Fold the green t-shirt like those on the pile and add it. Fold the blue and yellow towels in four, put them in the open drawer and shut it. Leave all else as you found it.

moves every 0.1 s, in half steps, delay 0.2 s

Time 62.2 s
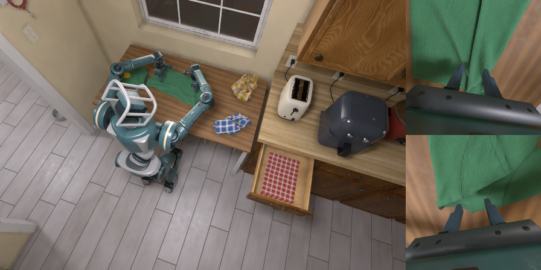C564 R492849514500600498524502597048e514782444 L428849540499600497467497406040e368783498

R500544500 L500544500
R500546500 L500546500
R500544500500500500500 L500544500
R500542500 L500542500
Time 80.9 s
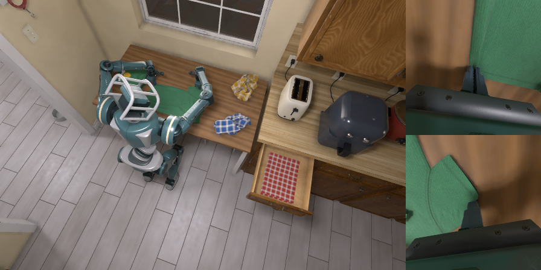C564 R500866529500600500531500595000e513794457 L408867538500600500469500405003e344786508

R496486499500500500533
hold
hold
hold
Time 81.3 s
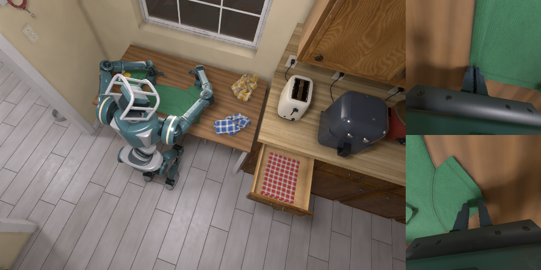C564 R499864529500600500531500595029e514793457 L408867538500600500469500405003e344786508

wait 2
R498506501
R499514502
R500518500
R500512500
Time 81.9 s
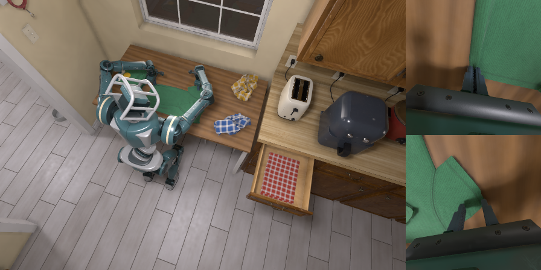C564 R499865529500600500531500595035e513793457 L408867538500600500469500405003e344786508

hold
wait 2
R502504501
R502506501
R500508500
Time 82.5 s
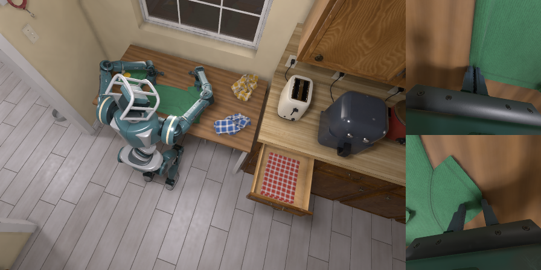C564 R499867529500600500531500595035e513794457 L408867538500600500469500405003e344786508

R500510500
hold
R500510500
hold
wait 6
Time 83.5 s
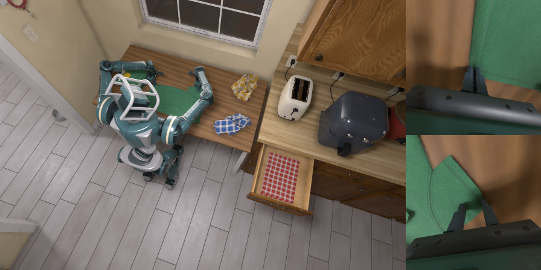C564 R499867529500600500531500595035e513794457 L408867538500600501469501405003e344786508

R500510500498500499495
hold
R501510498500500500493
hold
R501510496500500500496
R499510496498500499500
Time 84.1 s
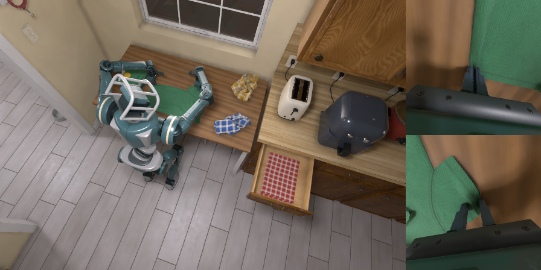C564 R499867529500600500531500595025e513794457 L408867538500600501469501405003e344786508

R499510496498500499495
hold
R501510498498500499496
R499510496
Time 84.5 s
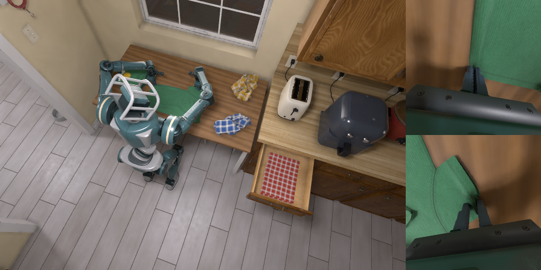C564 R499867528500600500531500595017e514794457 L408867538500600501469501405003e344786508

R499510496500500500496
hold
R501510496498500499497
R499510496
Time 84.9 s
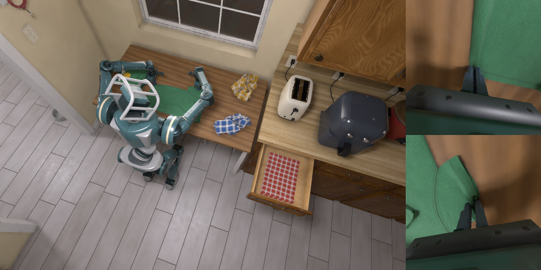C564 R499867528500600500531500595009e514794457 L408867538500600501469501405003e344786508

hold
R499510496
hold
hold
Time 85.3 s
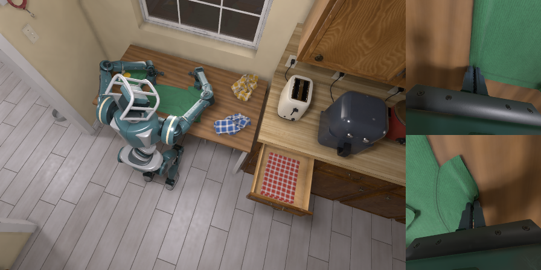C564 R499867528500600500531500595004e514794456 L408867538500600500469500405003e344786508

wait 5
R499508496 L498508499
R498490493 L499502498502498499500
R498470491500500500500 L497494497504498499500
R497454489504500501500 L497486495507500498500
R494450484504500499500 L497482495509500496500
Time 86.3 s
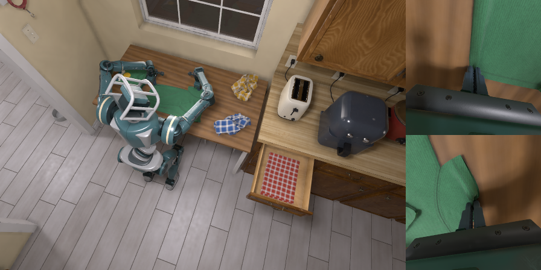C564 R499865526500600500531500595004e516792455 L408867538500600502469502405003e343786508

R493452480 L498482491509500496500
R490454475502500499500 L496484491509500496500
R490458468504500499500 L497484489509500496500
R489460464504500499500 L497484489511500497500
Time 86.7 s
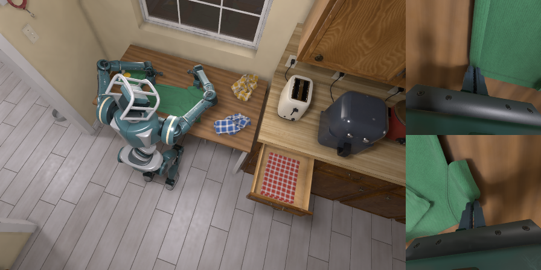C564 R497855523501600502531498595004e520786450 L407863537503600508469508405003e339783507

R488462461504500499500 L495484486513500497500
R485464457 L496486484513500497500
R484470452504500499500 L494488484513500497500
R482474450504500499500 L494490482514500495500
